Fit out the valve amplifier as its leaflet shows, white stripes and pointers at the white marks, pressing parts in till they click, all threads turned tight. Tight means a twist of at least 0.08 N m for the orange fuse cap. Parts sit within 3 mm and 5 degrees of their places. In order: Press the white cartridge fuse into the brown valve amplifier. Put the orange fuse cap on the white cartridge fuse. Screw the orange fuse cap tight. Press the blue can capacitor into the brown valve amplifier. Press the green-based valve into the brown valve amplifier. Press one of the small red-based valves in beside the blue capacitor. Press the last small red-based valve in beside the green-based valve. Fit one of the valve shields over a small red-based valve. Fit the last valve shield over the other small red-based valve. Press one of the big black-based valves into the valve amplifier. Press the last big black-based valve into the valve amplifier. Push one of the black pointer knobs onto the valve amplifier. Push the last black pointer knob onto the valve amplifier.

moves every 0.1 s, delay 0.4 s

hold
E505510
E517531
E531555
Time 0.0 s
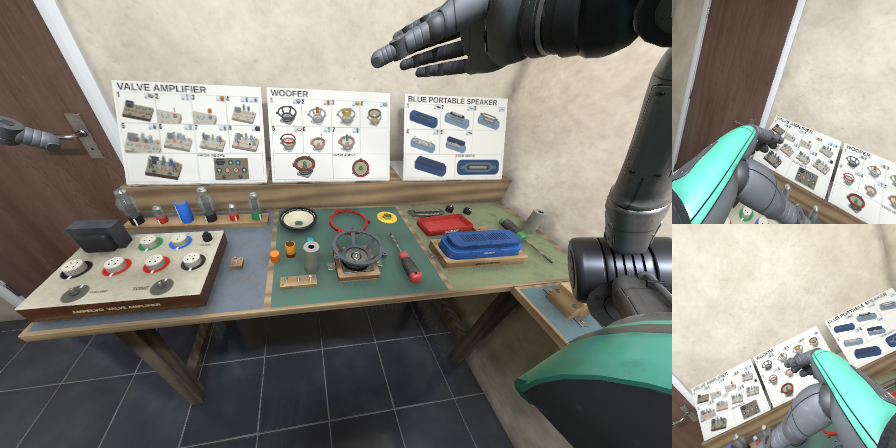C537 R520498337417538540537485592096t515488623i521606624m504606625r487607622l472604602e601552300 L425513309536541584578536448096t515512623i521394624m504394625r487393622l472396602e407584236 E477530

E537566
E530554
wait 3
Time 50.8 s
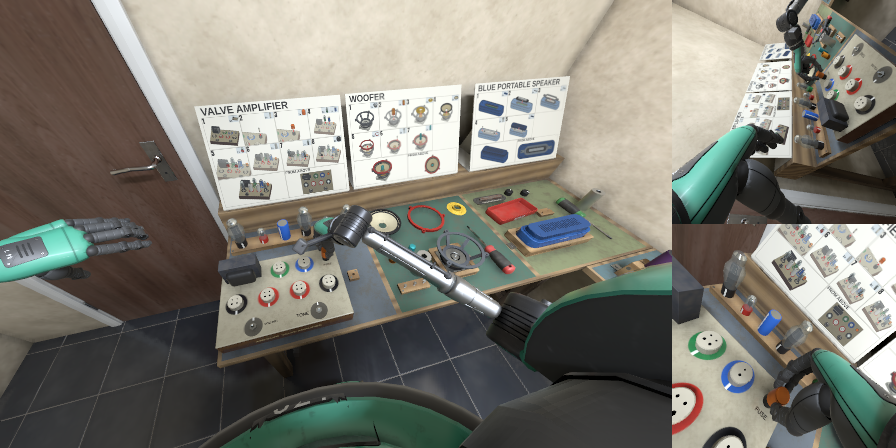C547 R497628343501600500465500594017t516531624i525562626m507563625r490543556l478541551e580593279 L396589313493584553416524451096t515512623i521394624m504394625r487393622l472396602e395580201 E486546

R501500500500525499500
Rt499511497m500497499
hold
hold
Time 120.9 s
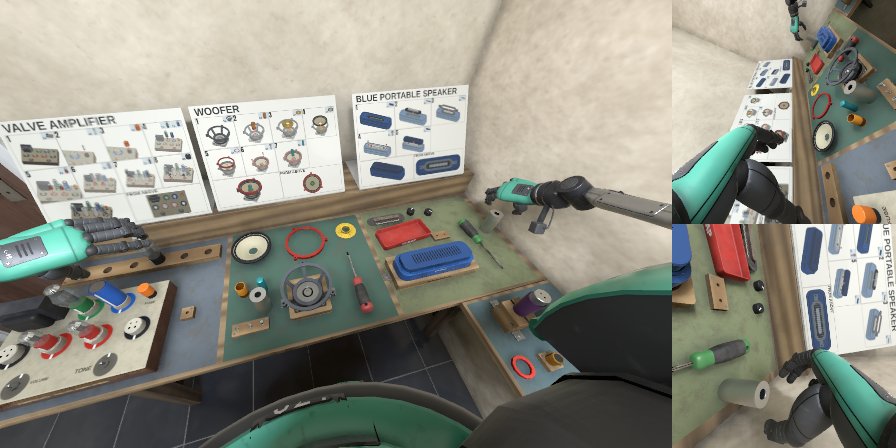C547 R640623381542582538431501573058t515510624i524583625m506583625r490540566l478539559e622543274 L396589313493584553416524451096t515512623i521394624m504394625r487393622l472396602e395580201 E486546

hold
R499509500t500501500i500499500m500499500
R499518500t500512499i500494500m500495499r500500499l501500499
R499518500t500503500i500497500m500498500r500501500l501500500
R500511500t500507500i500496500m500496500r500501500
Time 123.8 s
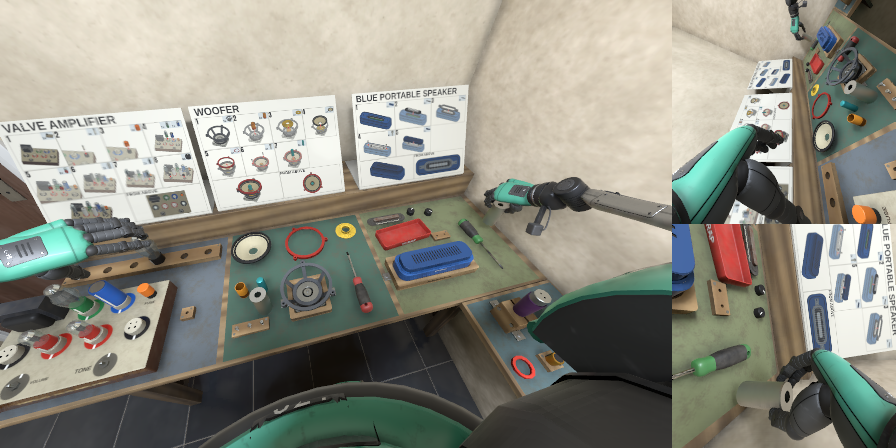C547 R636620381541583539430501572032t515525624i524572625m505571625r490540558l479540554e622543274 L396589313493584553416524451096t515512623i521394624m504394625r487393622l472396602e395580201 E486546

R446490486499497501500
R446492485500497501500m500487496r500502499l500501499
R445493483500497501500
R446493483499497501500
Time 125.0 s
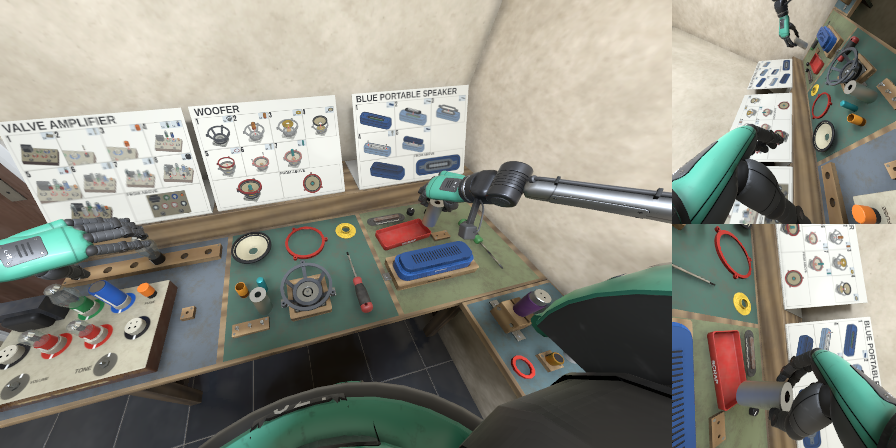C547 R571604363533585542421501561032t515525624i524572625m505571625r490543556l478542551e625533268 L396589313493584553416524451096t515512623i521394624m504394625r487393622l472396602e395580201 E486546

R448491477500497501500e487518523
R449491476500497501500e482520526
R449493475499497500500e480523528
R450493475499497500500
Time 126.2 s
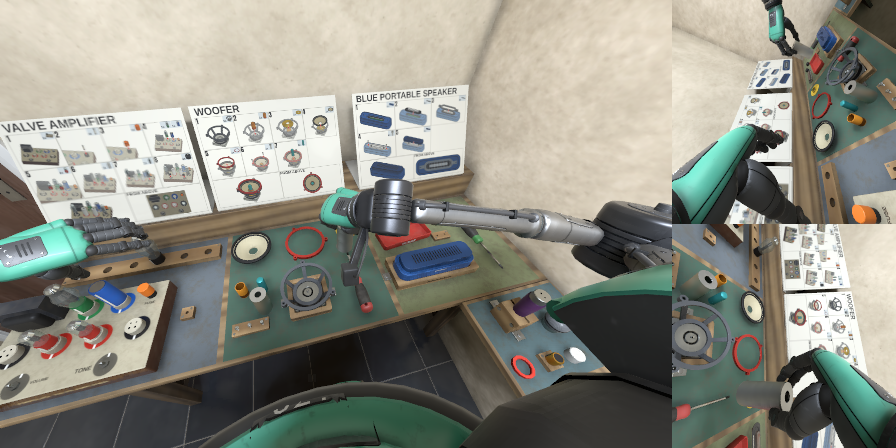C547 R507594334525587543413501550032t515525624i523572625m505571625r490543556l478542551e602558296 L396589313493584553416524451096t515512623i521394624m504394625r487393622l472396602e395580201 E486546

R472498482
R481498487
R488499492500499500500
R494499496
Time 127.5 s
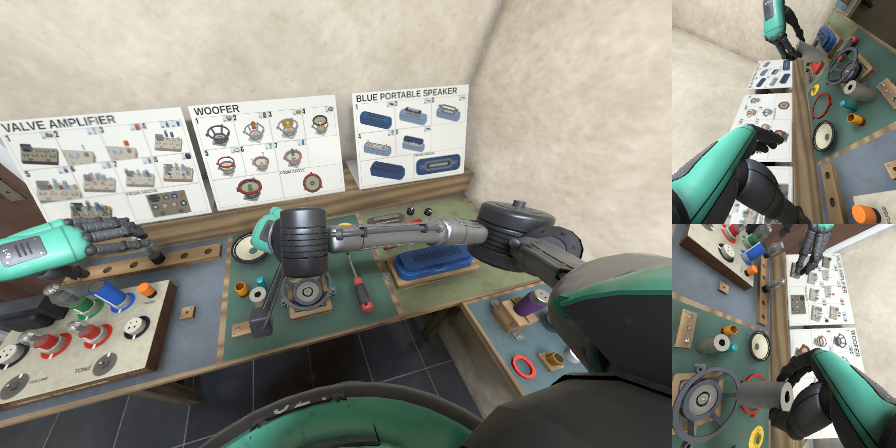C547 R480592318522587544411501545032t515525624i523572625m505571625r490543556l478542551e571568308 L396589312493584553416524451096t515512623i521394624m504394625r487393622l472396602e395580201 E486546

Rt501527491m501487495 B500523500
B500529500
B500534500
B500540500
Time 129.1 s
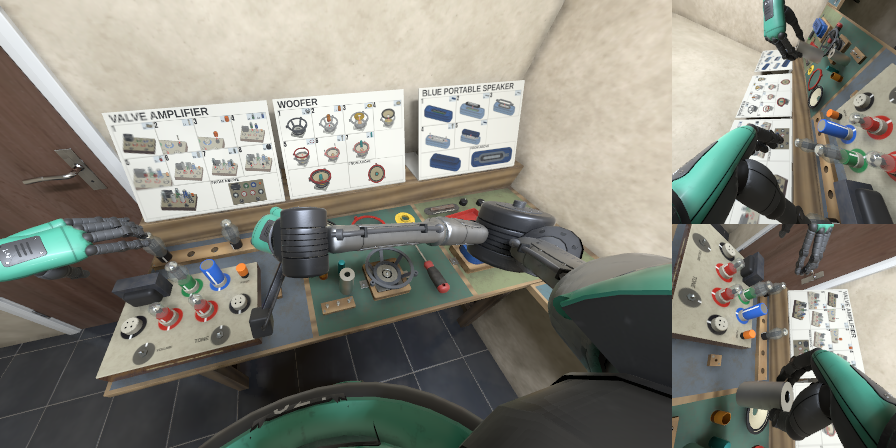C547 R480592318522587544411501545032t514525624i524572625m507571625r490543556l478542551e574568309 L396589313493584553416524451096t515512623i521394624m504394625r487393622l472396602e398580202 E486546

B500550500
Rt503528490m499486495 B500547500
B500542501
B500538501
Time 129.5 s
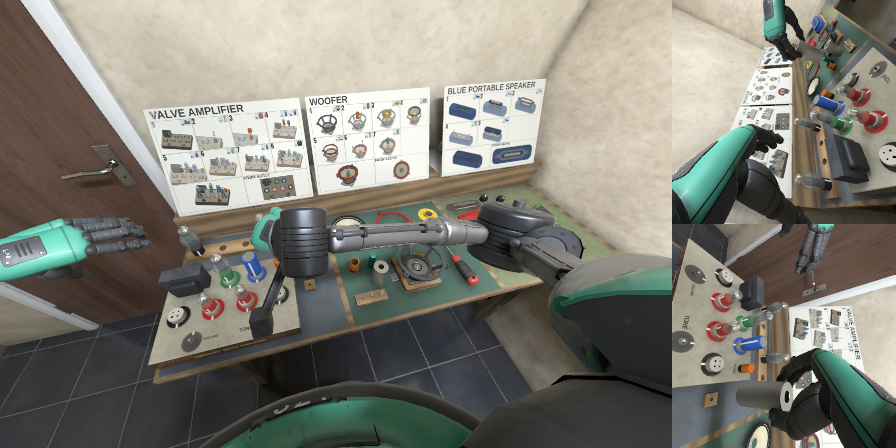C547 R480592318523587544411501545032t515524624i524572625m507571625r490543556l478542551e574568308 L396589313493584553416524451096t515512623i521394624m504394625r487393622l472396602e397580202 E486546

B500533500
B500527500
B500521500
B500516500
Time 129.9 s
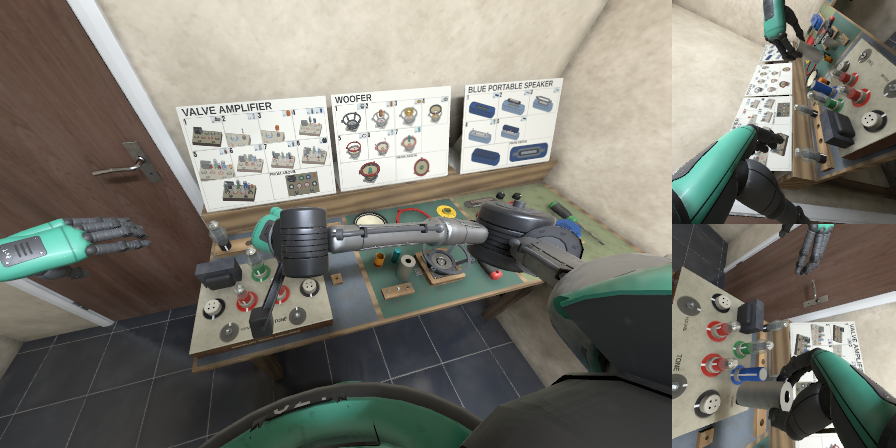C547 R481592318523587544411501545032t516525624i524572625m506571625r490543556l478542551e574568308 L396589313494584553416524451096t515512623i521394624m504394625r487393622l472396602e397580202 E486546

B500510500
hold
hold
hold
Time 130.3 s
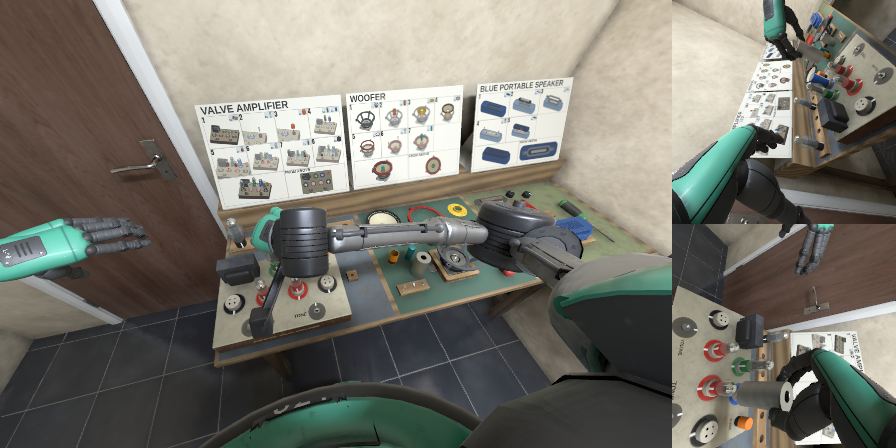C547 R481592318523587544411501545032t516525624i524572625m506571625r490543556l478542551e572568308 L396589313494584553416524451096t515512623i521394624m504394625r487393622l472396602e396580202 E486546

hold
hold
hold
hold
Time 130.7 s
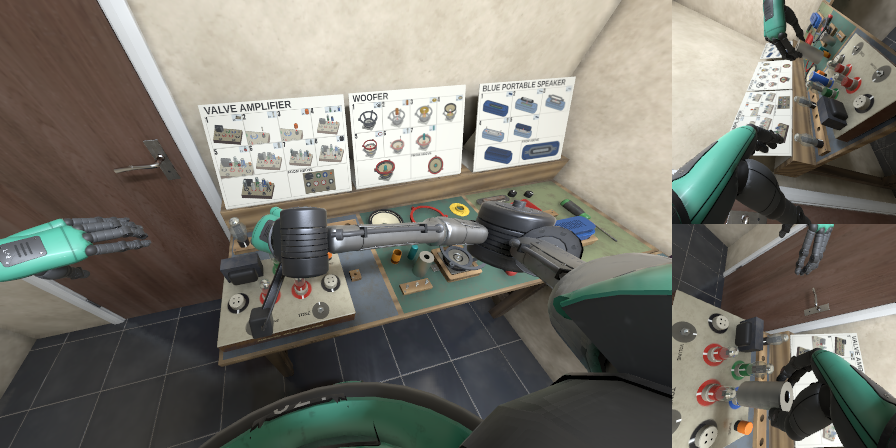C547 R480592318523587544411501545032t516525624i524572625m506571625r490543556l478542551e571568308 L396589312493584553416524451096t515512623i521394624m504394625r487393622l472396602e395580201 E486546

hold
R502507500
R502515500
R502516500
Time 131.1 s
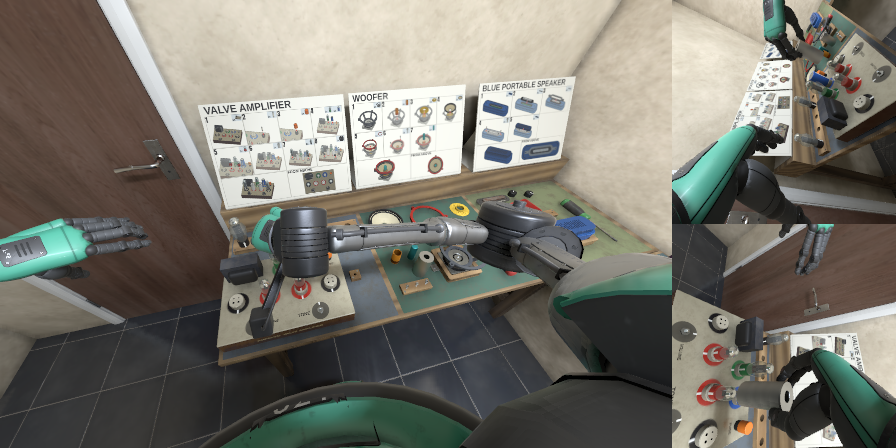C547 R480592318523587544411501545032t516525624i524572625m506571625r490543556l478542551e571568308 L396589313493584553416524451096t515512623i521394624m504394625r487393622l472396602e395580201 E486546

R501512500
R500507500
hold
Rt502528490i498484496
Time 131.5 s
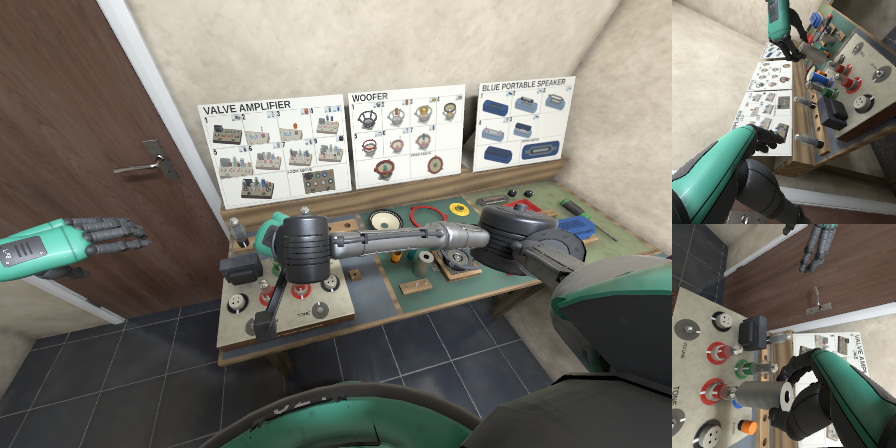C547 R481596318522587544411501545032t516525624i524572625m506571625r490543556l478542551e572569307 L396589312493584553416524451096t515512623i521394624m504394625r487393622l472396602e395580201 E486546

hold
R501500500
R501504500501500500500
R501510500
R500519500501500500500
R499526500
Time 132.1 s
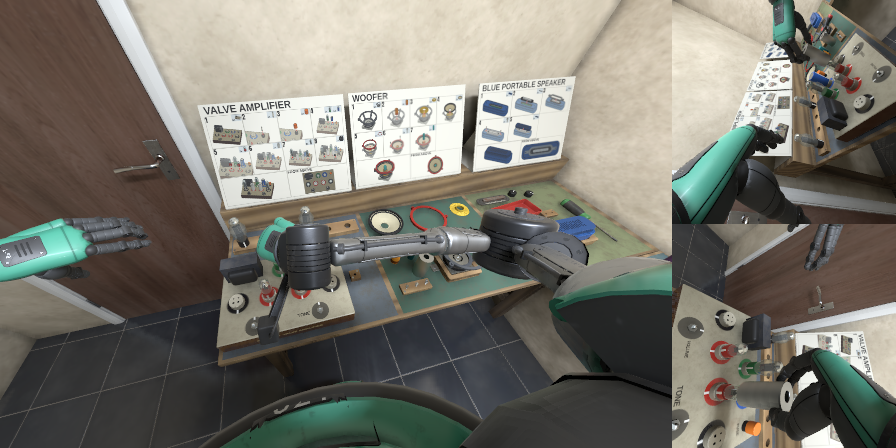C547 R481598318522587544411501545032t516525624i524572625m506571625r490543556l478542551e573570306 L396589312493584553416524451096t515512623i521394624m504394625r487393622l472396602e395580201 E486546

R500528500
R500526500
R500519500
R500513500
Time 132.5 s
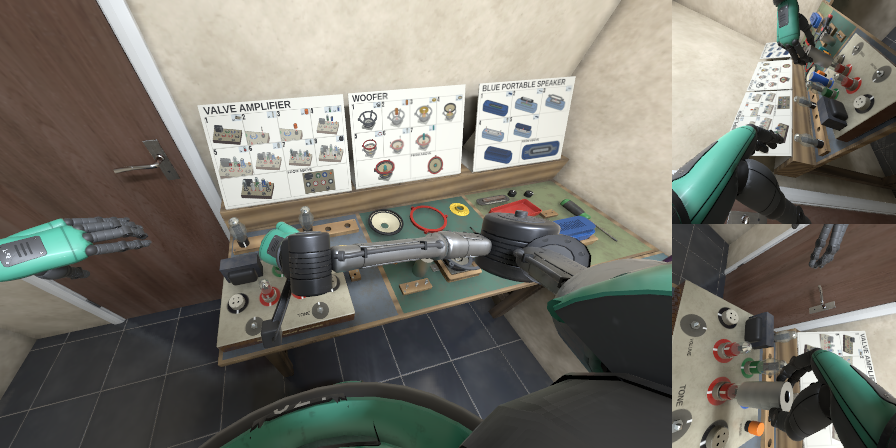C547 R481603318523587545411500545032t515525624i524572625m506571625r490543556l478542551e574571305 L396589313493584553416524451096t515512623i521394624m504394625r487393622l472396602e395580201 E486546

R500510500
R500509500e500500500
R500505500
hold
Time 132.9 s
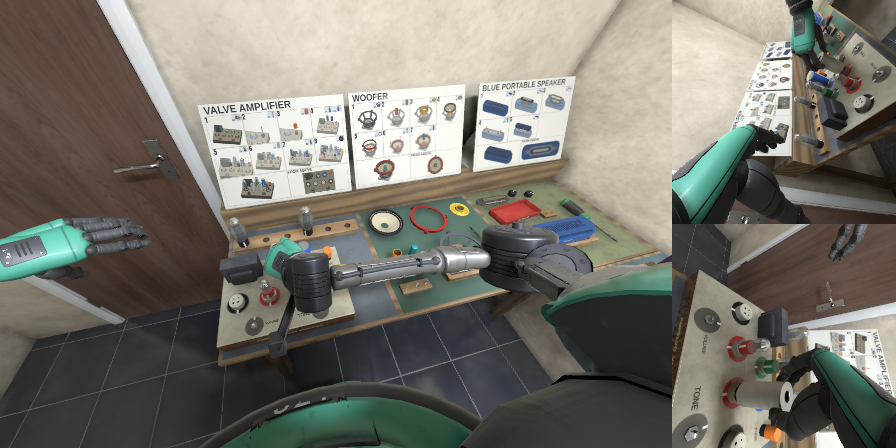C547 R481613318523586545411500545032t516525624i524572625m506571625r490543556l478542551e575575302 L396589312493584553416524451096t515512623i521394624m504394625r487393622l472396602e395580201 E486546

hold
R500507500t502533488i498482495m500484494
R500513500t503538484i498479494m499481493
R500514500t504539483m499480492
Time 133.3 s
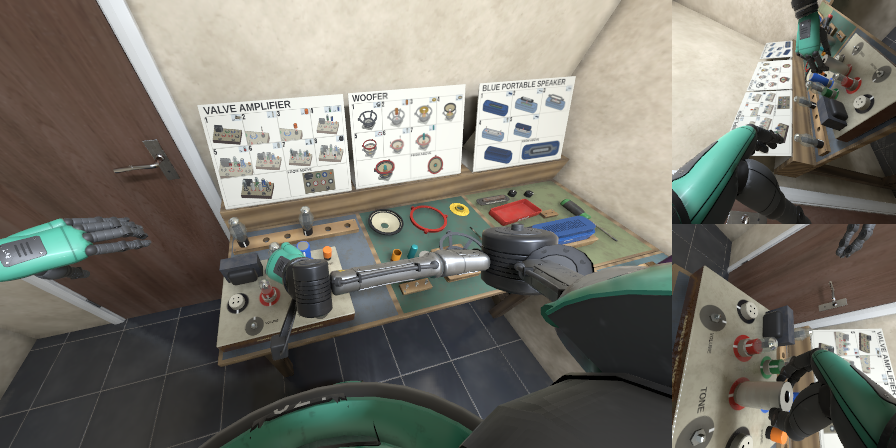C547 R481616318523586545411500545032t515525624i524572625m506571625r490543556l478542551e576575302 L396589312493584553416524451096t515512623i521394624m504394625r487393622l472396602e395580201 E486546

R501513500
R501513500i497479494
hold
hold
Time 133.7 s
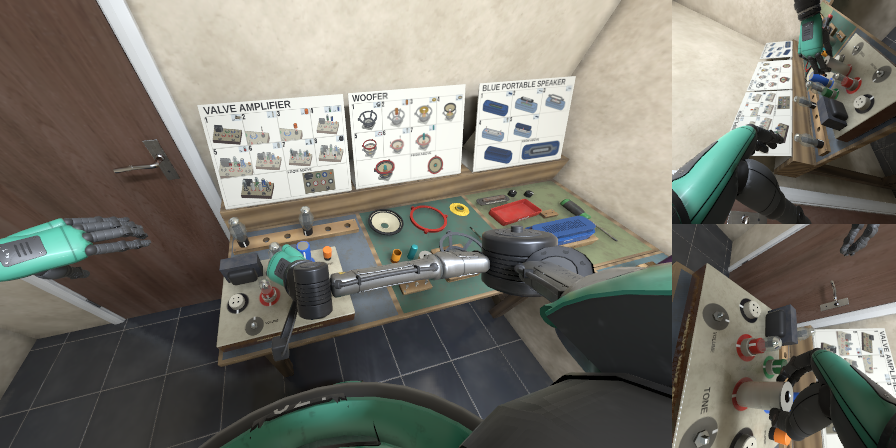C547 R481619318522586545411500545031t514525624i524571625m506571625r490543556l478542551e576576301 L396588313493584553416524451096t515512623i521394624m504394625r487393622l472396602e395580201 E486546

Rt510539483
Rt511543480i497477493m500478491
R502503501t511545477i497475492m500477490
R503504501t511546476i496475491
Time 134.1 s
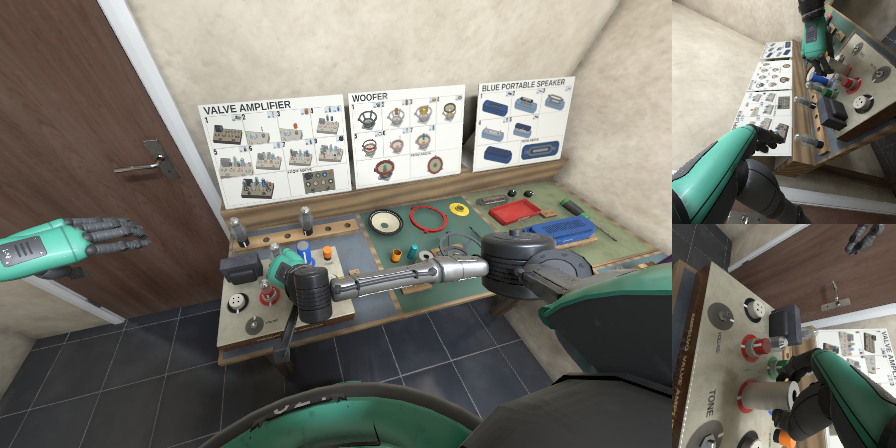C547 R481621318522586545411499545030t511526623i524571625m505571625r490543556l478542551e576577301 L396589313493584553416524451096t515512623i521394624m504394625r487393622l472396602e395580202 E486546

R502507501
R502510501
R502511501
R502512501
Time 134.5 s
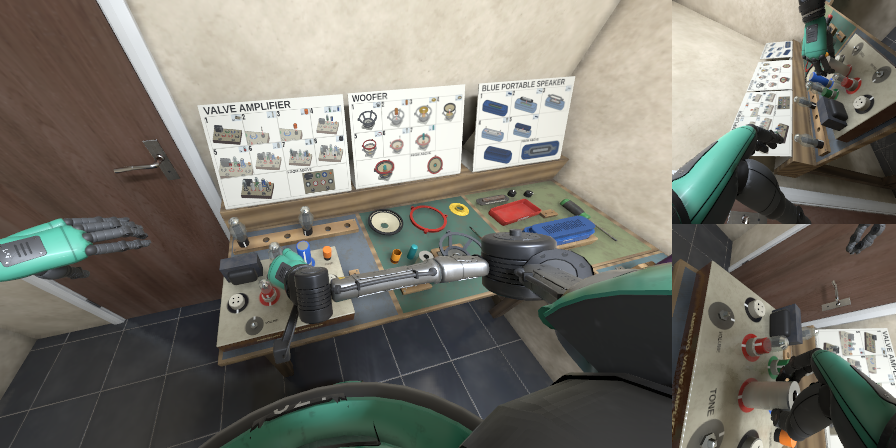C547 R481621318522586545411500545030t513525624i525571625m505570625r490543556l478542551e576577301 L396588313493584553416524451096t515512623i521394624m504394625r487393622l472396602e394580202 E486546

Rt508546477
R502511502499501499500
hold
hold
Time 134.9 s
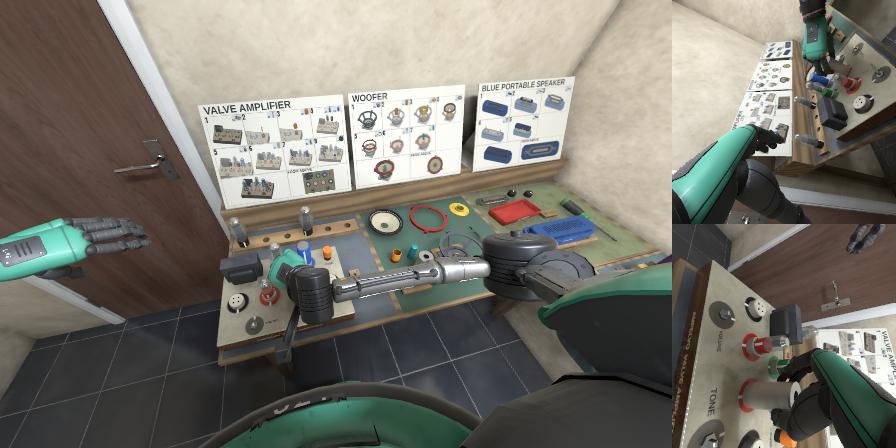C547 R481622318522586546410499544030t513525624i523571625m504570625r490543556l478542551e576577300 L396588313493584553416524451096t515512623i521394624m504394625r487393622l472396602e394580202 E486546

R502505502t507537485i499481495m501482493
R503500502t502513497i500493499m501494498
R502500502t500499500i499500500m500501500
Rt499499500i499501500
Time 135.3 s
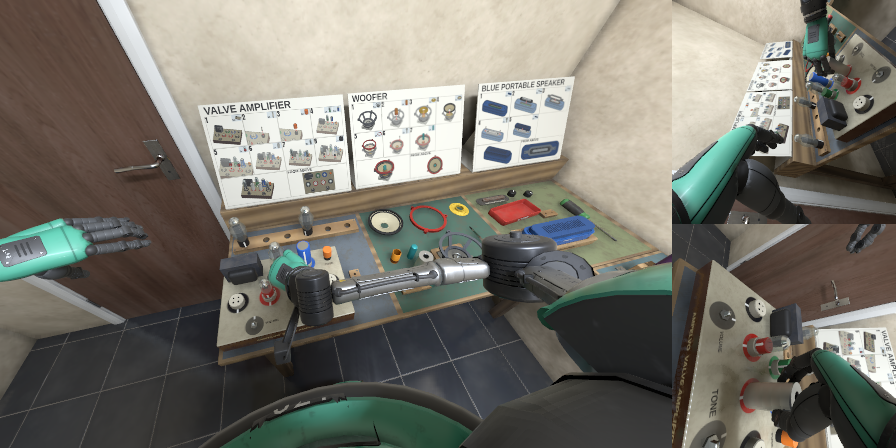C547 R481622318522586546411498545030t511525624i522571625m504570625r490543556l478542551e576577300 L396588313493584553416524451096t515512623i521394624m504394625r487393622l472396602e394580202 E486546

Rt499499500i499501500m500501500
R502500501t499499500i500501500m500502500
Rt500494500i500505500m500505500r500499501l500499501
Rt502489500i501512500m501511500r500499502l501498504
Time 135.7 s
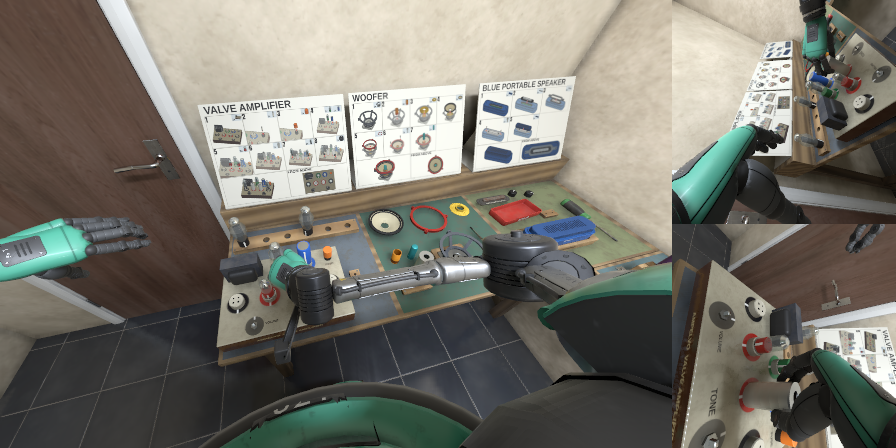C547 R481622318522587545411499545033t512523624i523572625m504571625r490543556l478542551e577577300 L396589312493584553416524451096t515512623i521394624m504394625r487393622l472396602e395580201 E486546

Rt503491500i501511500m502509500r500498506l500499503
Rt503496500i501504500m502503500r500499504l501498505
Ri501498500r500499506l500500503
Ri500496500r500499505l500500503e501513488
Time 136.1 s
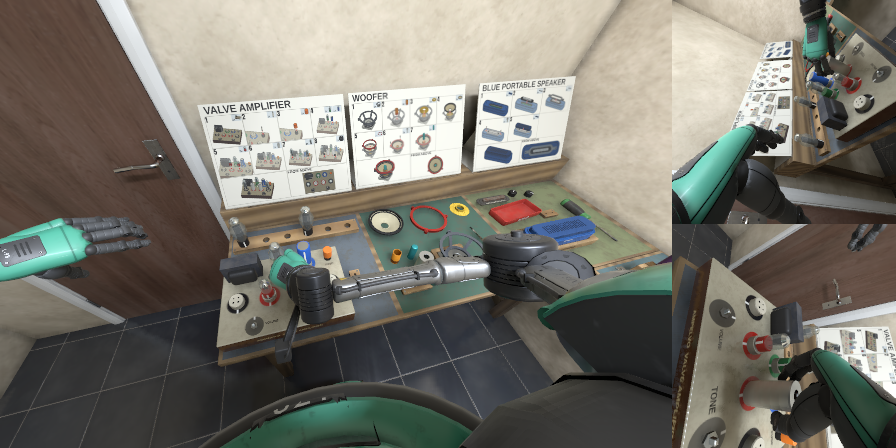C547 R482622318523586545411500545039t511521624i522576625m504574625r490543556l478542551e577577300 L396588312493584553416524451096t515512623i521394624m504394625r487393622l472396602e395580201 E486546

Ri500496500r500499503l500500502e502525476
Ri500498500r500500502e501529470
Rl501500501e499527469
R500499501l501500501e497526468
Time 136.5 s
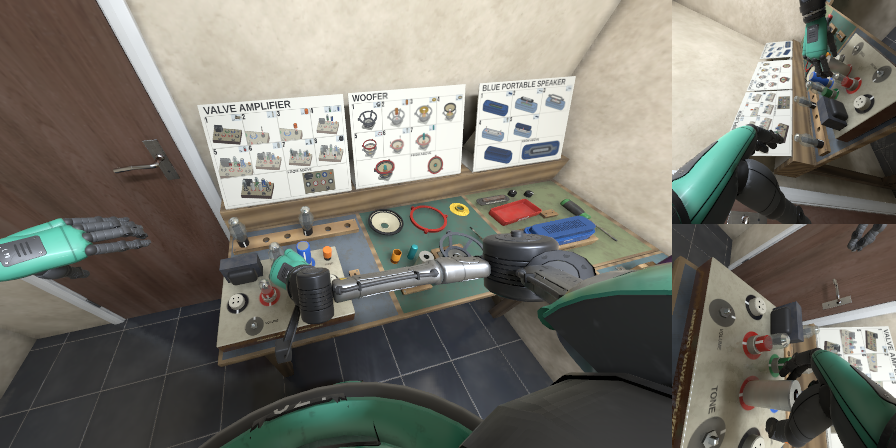C547 R482622318523586545411500545055t514512624i524584625m506582625r490541562l478540556e577577300 L396588312493584553416524451096t515512623i521394624m504394625r487393622l472396602e395580201 E486546

Re495525466
Rl500499501e493524464
R500500500e491522462
R501500500e488521461
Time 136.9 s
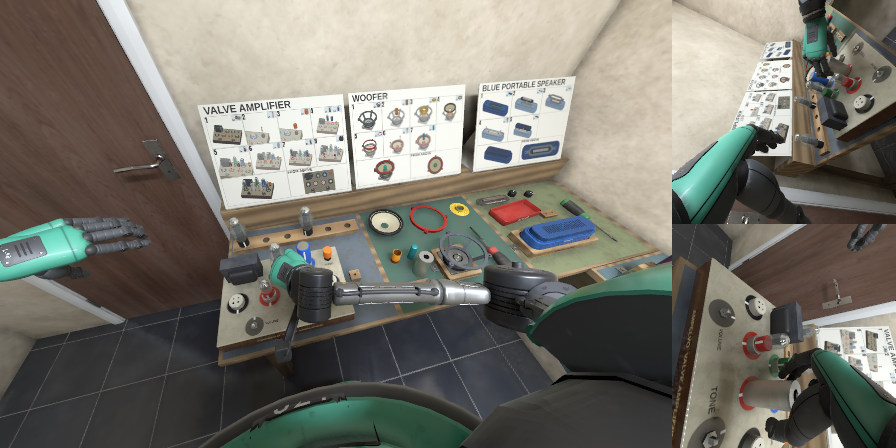C547 R482622318523587545411500545053t515512624i524581625m506581625r490540566l478540558e577588289 L396589313493584553416524451096t515512623i521394624m504394625r487393622l472396602e395580201 E486546

Re487518462
R501500500e490511474
hold
hold
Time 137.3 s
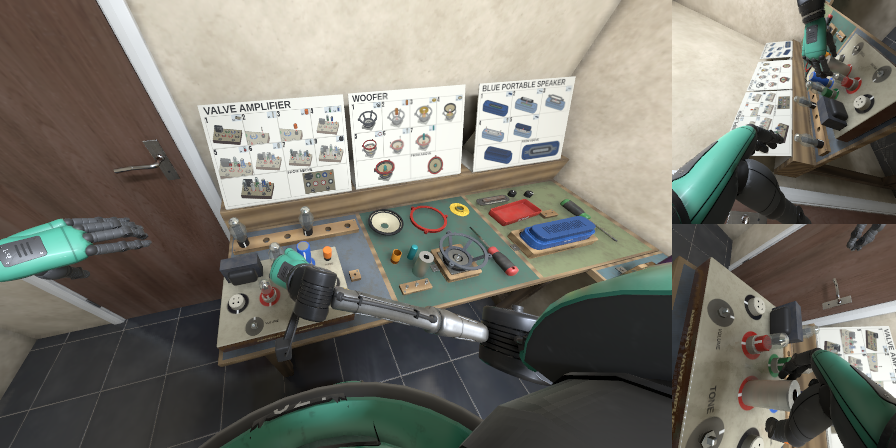C547 R482622318522587545411500545053t515512624i524581625m506581625r490540566l479539560e574598274 L396589313493584553416524451096t515512623i521394624m504394625r487393622l472396602e395580201 E486546

hold
R500493500t500498500i500502500m500502500
R500484500
R502474501
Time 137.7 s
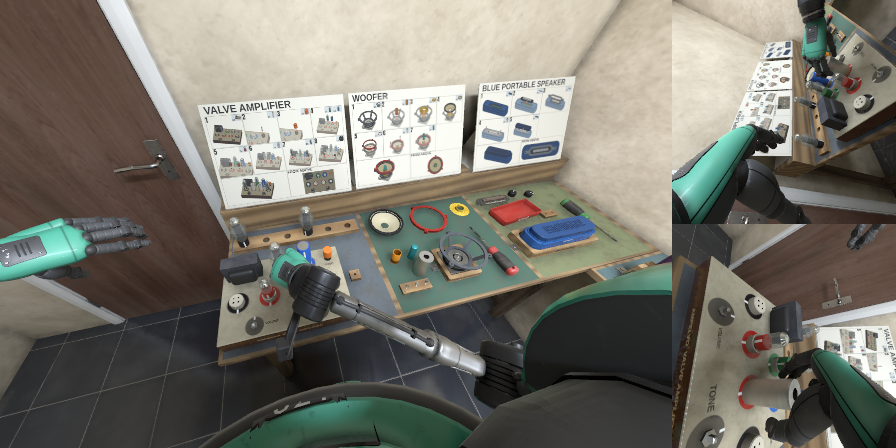C547 R482622318523586545411500545053t515512624i524581625m506581625r490540566l478539560e570602264 L396588313493584553416524451096t515512623i521394624m504394625r487393622l472396602e395580202 E486546

R506469504
R519471512
R532478520501500499500
R541490524
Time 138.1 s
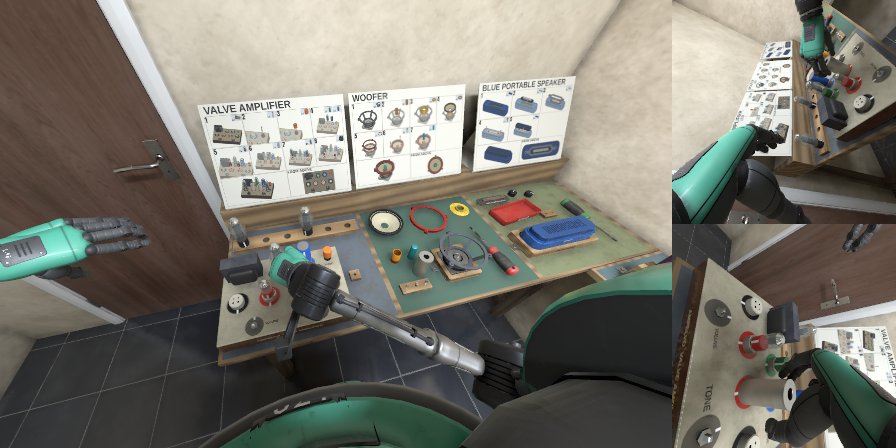C547 R482619318522586545411500545056t514511624i524582625m506583625r490540566l478539560e569602264 L396589312493584553416524451096t515512623i521394624m504394625r487393622l472396602e395580201 E486546

R545500524501500499500
R547507522
R547510519501501499500
R547512517
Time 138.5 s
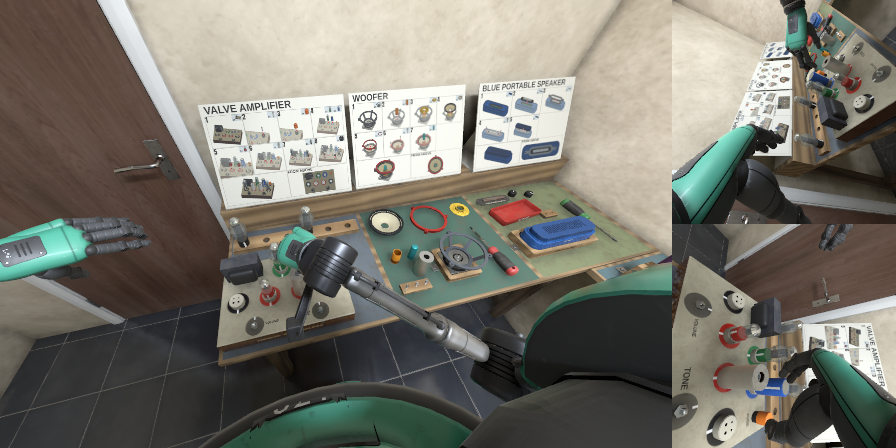C547 R489608323523586546411500545057t514511624i524583625m506583625r490540566l478539560e573601268 L396589312494584553416524451096t515512623i521394624m504394625r487393622l472396602e395580201 E486546

R548513515501500499500
R549513513
R550513511501500499500
R550513509
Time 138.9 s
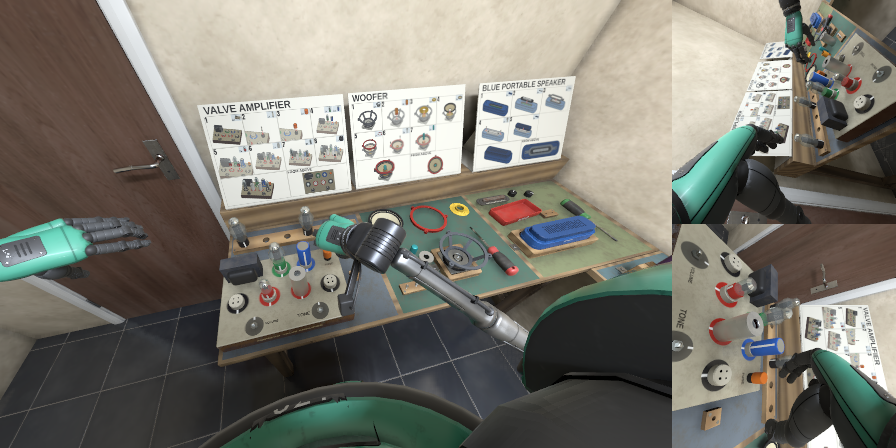C547 R508610332524585546411500545057t514511624i524583625m506583625r490540566l478539560e590594266 L396589312493584553416524451096t515512623i521394624m504394625r487393622l472396602e395580201 E486546

R550513507501500499500
R550511505
R550510503501500499500
R548509500501500499500
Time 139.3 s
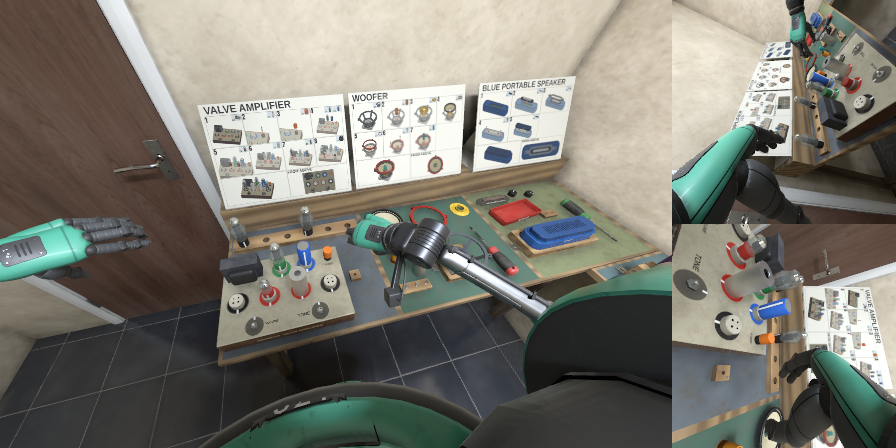C547 R528615337524585547411501545057t514511624i524583625m506583625r490540566l478539560e608582259 L396589312494584553416524451096t515512623i521394624m504394625r487393622l472396602e395580201 E486546

R544509498501500499500
R538509498501501499500
R530509498
R518510498
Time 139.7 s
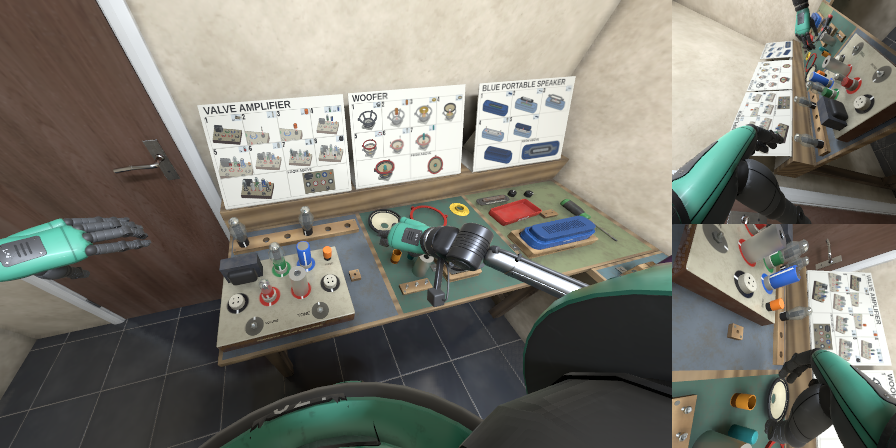C547 R549619340524584549410500544057t514511624i524583625m506583625r490540566l478539560e621565251 L396589312494584553416524451096t515512623i521394624m504394625r487393622l472396602e395580201 E486546

R507510499
R502506500
hold
hold
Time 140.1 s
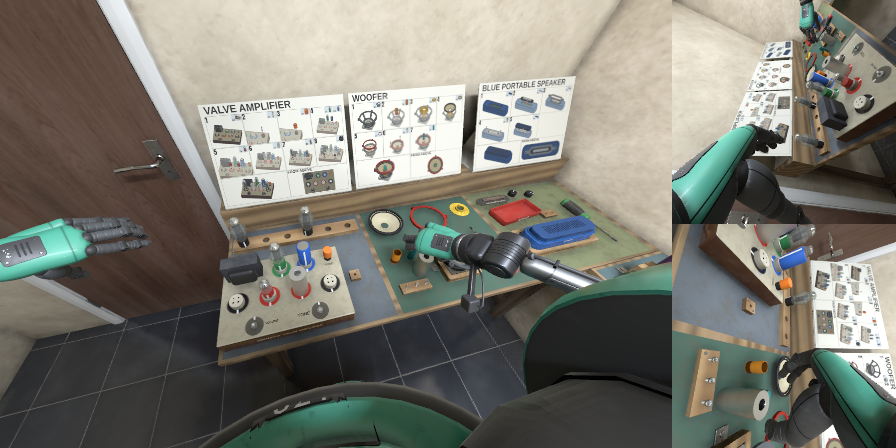C547 R565623339525583550410500545057t514511624i524583625m506583625r490540566l478539560e625557243 L396589313493584553416524451096t515512623i521394624m504394625r487393622l472396602e395580201 E486546

hold
R499510499500499500500t501501500m500499500
R499519500t501514499i500494500m500494499r500500499l501500499
R500518501t500503500i500498500m500498500r500500499l501500500
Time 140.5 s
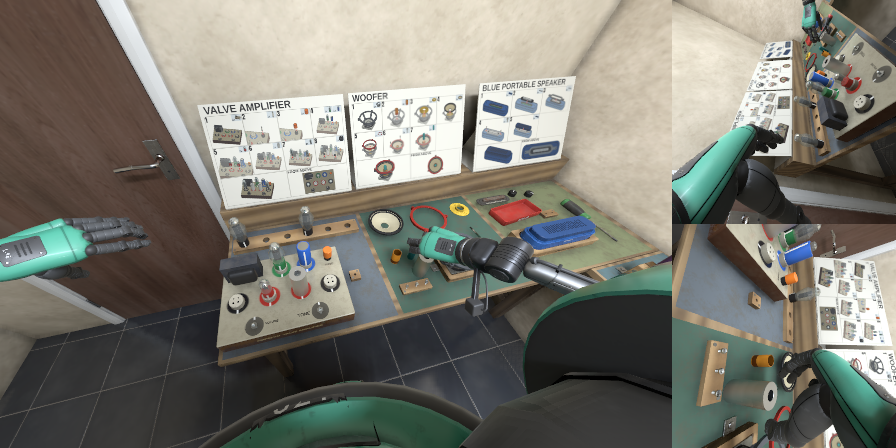C547 R567626339525583550411500545057t514511624i524583625m506583625r490540566l478539560e625557242 L396589312493584553416524451096t515512623i521394624m504394625r487393622l472396602e395580201 E486546

R500511500t500508500i500495500m500496500
Rt500496501i500499500m500499501r500500501
R500502499
hold
